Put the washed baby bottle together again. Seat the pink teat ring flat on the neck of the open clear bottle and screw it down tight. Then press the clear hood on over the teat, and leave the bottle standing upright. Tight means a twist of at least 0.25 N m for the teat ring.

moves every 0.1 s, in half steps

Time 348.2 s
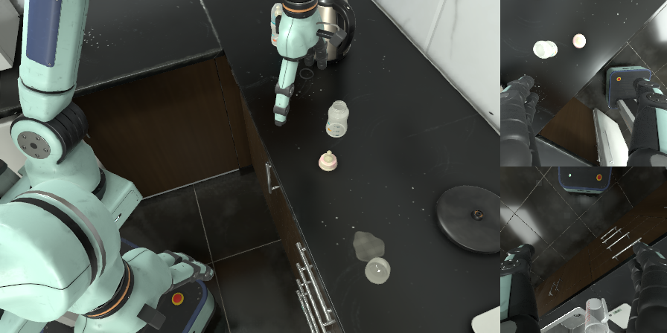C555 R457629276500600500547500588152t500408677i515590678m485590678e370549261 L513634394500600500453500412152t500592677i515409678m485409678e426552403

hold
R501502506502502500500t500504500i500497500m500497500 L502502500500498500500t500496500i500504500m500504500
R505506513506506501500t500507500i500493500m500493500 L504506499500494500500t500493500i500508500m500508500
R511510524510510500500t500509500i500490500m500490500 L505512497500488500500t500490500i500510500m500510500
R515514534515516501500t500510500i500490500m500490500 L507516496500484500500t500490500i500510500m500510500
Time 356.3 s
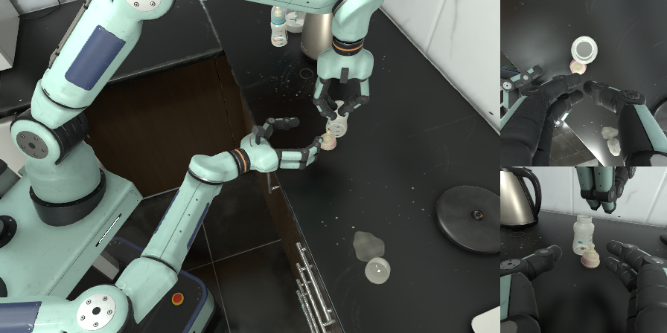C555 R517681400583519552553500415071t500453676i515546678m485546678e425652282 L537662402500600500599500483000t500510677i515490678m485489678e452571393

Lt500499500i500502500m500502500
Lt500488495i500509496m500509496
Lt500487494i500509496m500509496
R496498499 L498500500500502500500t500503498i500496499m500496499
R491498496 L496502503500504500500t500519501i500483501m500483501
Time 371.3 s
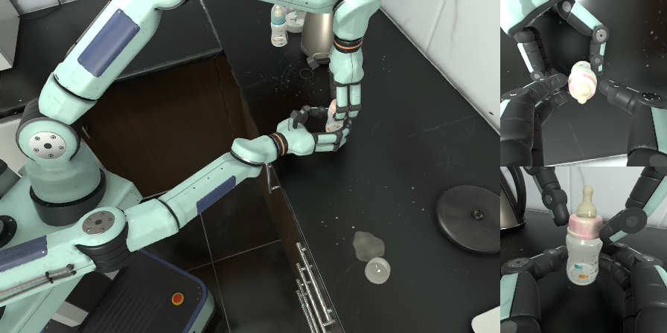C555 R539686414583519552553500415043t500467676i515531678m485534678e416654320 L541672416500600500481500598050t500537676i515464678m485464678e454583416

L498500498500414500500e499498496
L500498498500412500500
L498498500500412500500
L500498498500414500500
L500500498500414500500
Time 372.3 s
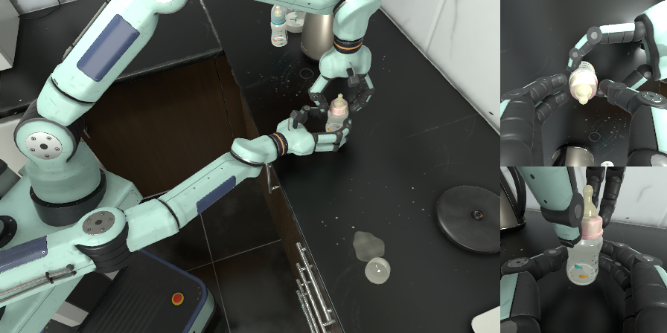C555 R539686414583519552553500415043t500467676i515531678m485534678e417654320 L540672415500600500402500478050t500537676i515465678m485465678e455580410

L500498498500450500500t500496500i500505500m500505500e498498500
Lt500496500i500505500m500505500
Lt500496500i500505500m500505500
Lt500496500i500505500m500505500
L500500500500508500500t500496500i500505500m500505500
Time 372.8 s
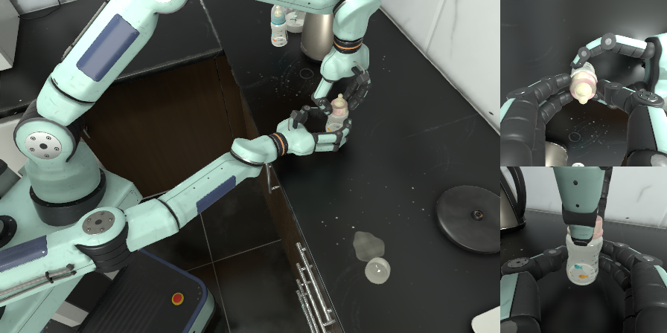C555 R539686414583519552553500415043t500467676i515531678m485534678e416654320 L540672415500600500410500457037t500531676i515472678m485472678e454580410

L500500500500530500500t500498500i500501500m500502500
L498500500500552500500t500487496i500509497m500509497
L498502500500572500500t500477491i500517494m500517494
L500502502500582500500t500472488i500522492m500522492
L500500502500586500500t500474489
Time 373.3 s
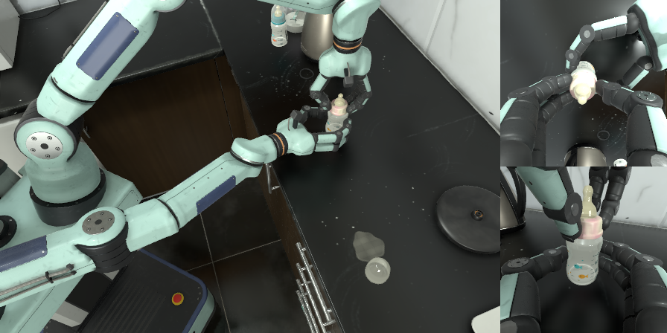C555 R539686414583519552553500415043t500467676i515531678m485533678e416654320 L540672415500600500400500506032t500528675i515474678m485474678e454581412

L500500500500586500500t500473489i500522492m500522492
L500500500500586500500
L500500502500586500500
L500500502500586502500
L500500502500586502500
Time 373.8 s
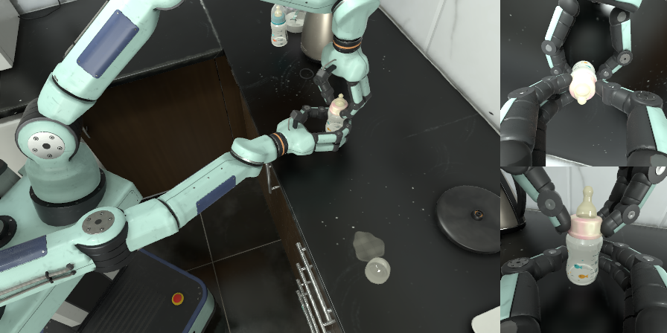C555 R539686414583519552553500415043t500467676i515531678m485533678e416654320 L540672415500600499435500576031t500528675i515474677m485474678e454582415

L500500500502584500500
L500500500502582500500e498506513
L500500502502578500500
L502500502500570500500
L502500500500564500500
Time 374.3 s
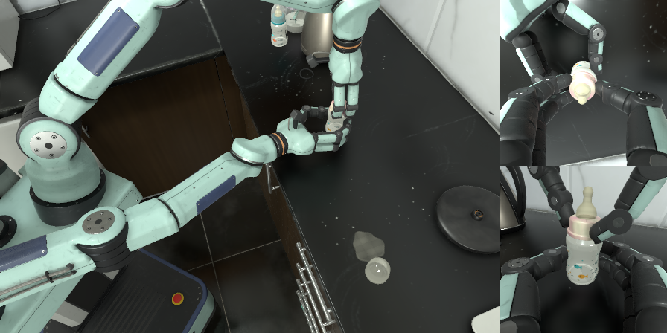C555 R539686414583519552553500415043t500467676i515531678m485533678e416654320 L541672415500600499502501600031t500528675i515474677m485474678e454583417

L502500500502560500500
L500500500502560500500
L500500500502558500500
L502500500502554500500
L502500500502540500500
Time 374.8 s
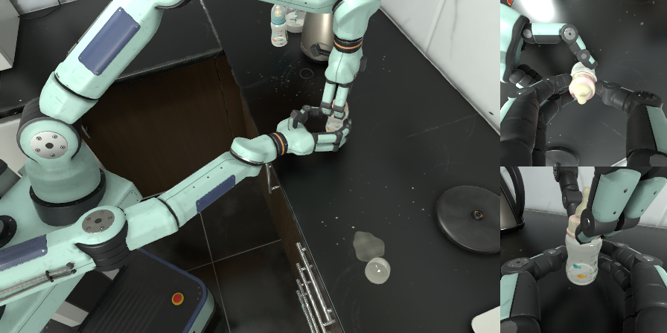C555 R539686414584519551552500415043t500466676i515531677m485532677e416654321 L541672415500600499551500586031t500528675i515473677m485474677e454584418

L500500500502522500500
hold
hold
hold
Lt500486496i500512497m500511497
Lt500499500i500501500m500501500
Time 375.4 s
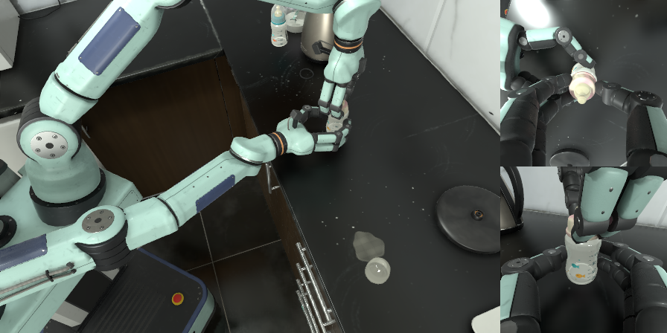C555 R539686414584519551551500414043t500466677i515530677m485532677e416654321 L541672415500600500558500582032t500528676i515473678m485474677e454584419

Lt500501500i500499500m500499500
L500500498
Lt500500499m500499500
L500500500i500500499m500498500
Lt500504500i500496500m500494500
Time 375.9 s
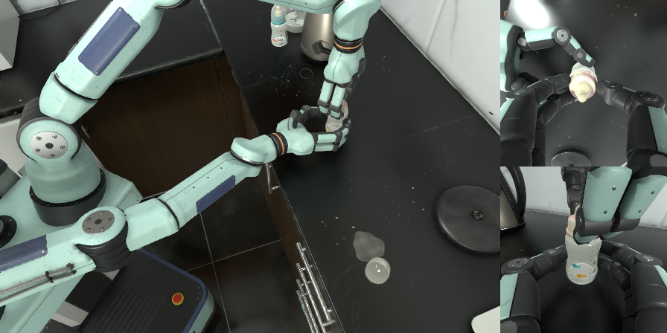C555 R539686414583519552553500415043t500466677i515530677m485532677e416654320 L541672415500600500559500581037t500531676i515471678m485473678e454584418

Lt500509500i500490500m500487500
Lt500513501i500487500m500486500
hold
Li500495500
hold
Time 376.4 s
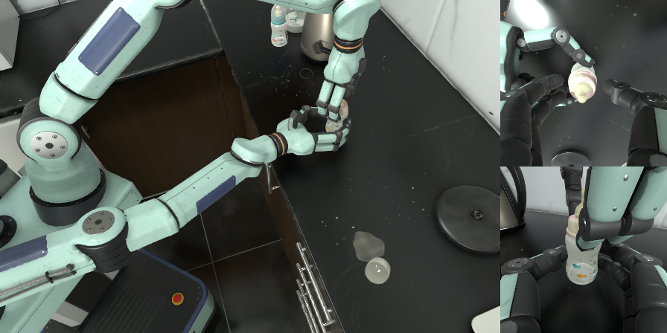C555 R539686414583519552553500415043t500466676i515530677m485532677e416654320 L541672415500600500559500581064t500544677i515457678m485458678e454584418

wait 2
L500492500
L500480500
L500464498
L500446498
L500434488
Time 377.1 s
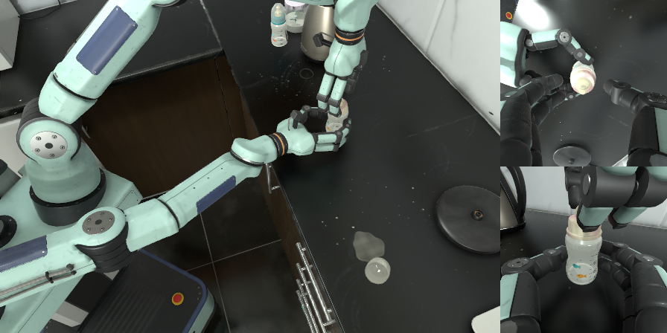C555 R539686414583519552553500415043t500466676i515530677m485532677e416654320 L541665415500600500559500581064t500544677i515457678m485458678e453582417

L502430467
L504450438
L507482413e516498468
L508506398e520506467
L510514396
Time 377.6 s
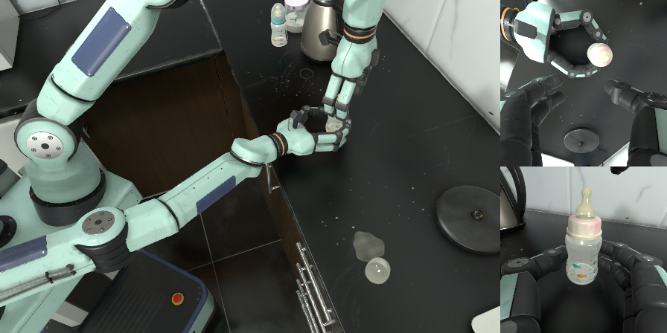C555 R539686414583519552553500415043t500466676i515531677m485533677e416654320 L542655398500600500559500581064t500544677i515457678m485458678e454580410

L508512395
L508512396
L508512396
L510514396
L510512394
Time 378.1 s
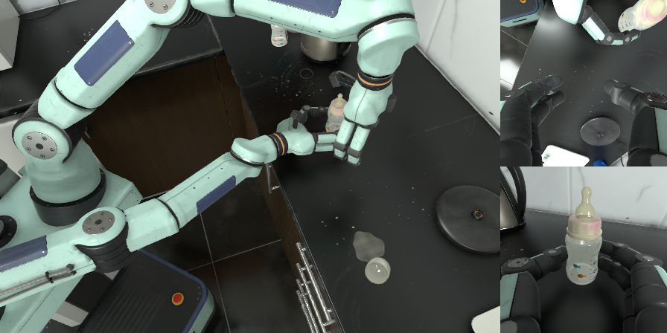C555 R539686414583519552553500415043t500466676i515531677m485533678e417654320 L545659370500600501559499581064t500544677i515457678m485458678e460582397

L508512395
L508512396
L508514396
L508514396
L508514396
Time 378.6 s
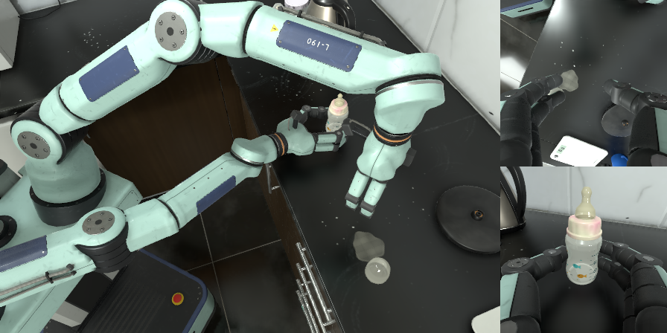C555 R539686414583519552553500415043t500467676i515531677m485533678e417654320 L547662343500600500559500581064t500544677i515457678m485458678e466589380

L508516398
L508520405
L506526417
L505532432
L506536450
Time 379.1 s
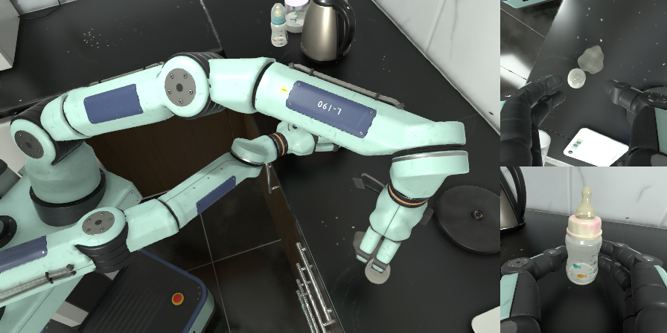C555 R539686414583519552553500415043t500467676i515531677m485533678e416654320 L549668319500600500559500581064t500544677i515457678m485458678e470600360

L504536467
L502532481
L500524492
L502516498
hold
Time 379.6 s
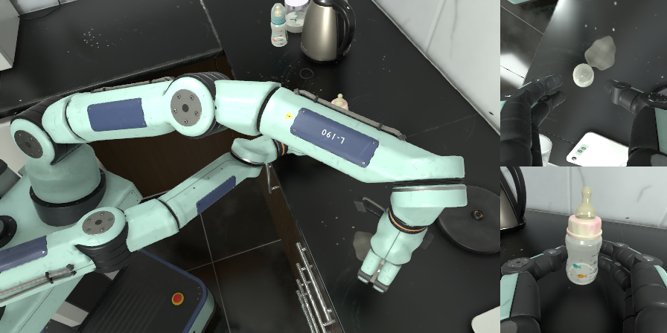C555 R539686414583519552553500415043t500467676i515531678m485533678e417654320 L549676314500600500559500581064t500544677i515457678m485458678e471605356

hold
hold
L500512500t500498500i500501500m500501500
L500526500i500502500e507512513
L500544500t500491499i500507500m500507500
